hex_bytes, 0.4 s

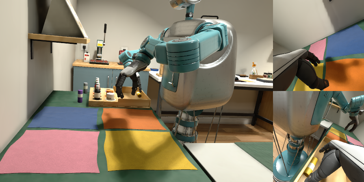R 36 272 1259, 30 95 7, 24 0 -97, 65, tips 15 -8 124, 15 102 125, 6 43 75. L -20 201 820, 0 100 0, 67 0 74, 60, tips 15 -10 124, 21 -85 125, 4 -84 125. Base. Camera 1131, 2 22 97, 100 -9 0

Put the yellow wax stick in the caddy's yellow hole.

7D580C9007D980388F561800800800800800800800800800800800800800800800607800800800800800800800800800800800800
